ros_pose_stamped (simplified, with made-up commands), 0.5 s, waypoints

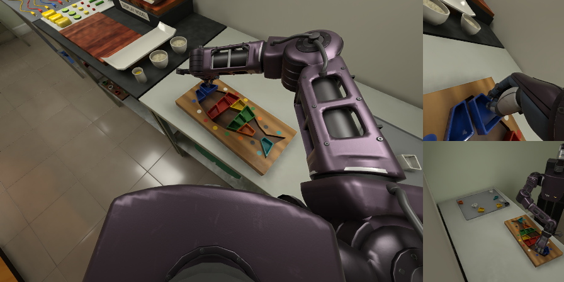R 576 67 56, 4 -4 -100, 99 -15 4, 0, tips 12 33 104, 21 44 105, 5 44 105, -9 36 47, -18 35 42. Base. Camera 111 6 505, 41 4 -91, 11 -99 0
pose: {position: {x: 0.5763, y: 0.0666, z: 0.0563}, orientation: {x: 0.757, y: 0.652, z: 0.000, w: 0.028}}
gripper: {position: 0.0000}
thumb: {thumb_x: 0.0122, thumb_y: 0.0333, thumb_z: 0.1042}
index: {index_x: 0.0209, index_y: 0.0438, index_z: 0.1053}
middle: {middle_x: 0.0052, middle_y: 0.0443, middle_z: 0.1052}
ring: {ring_x: -0.0089, ring_y: 0.0358, ring_z: 0.0470}
little: {little_x: -0.0184, little_y: 0.0352, little_z: 0.0424}
base: {forward: 0.0000, left: 0.0000, turn_left: 0.000}

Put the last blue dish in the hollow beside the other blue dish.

pose: {position: {x: 0.5786, y: 0.0710, z: 0.0382}, orientation: {x: 0.757, y: 0.653, z: 0.000, w: 0.027}}
gripper: {position: 0.0005}
thumb: {thumb_x: 0.0142, thumb_y: 0.0493, thumb_z: 0.0982}
index: {index_x: 0.0183, index_y: 0.0371, index_z: 0.1029}
middle: {middle_x: 0.0048, middle_y: 0.0372, middle_z: 0.1015}
ring: {ring_x: -0.0091, ring_y: 0.0361, ring_z: 0.0469}
little: {little_x: -0.0179, little_y: 0.0344, little_z: 0.0430}
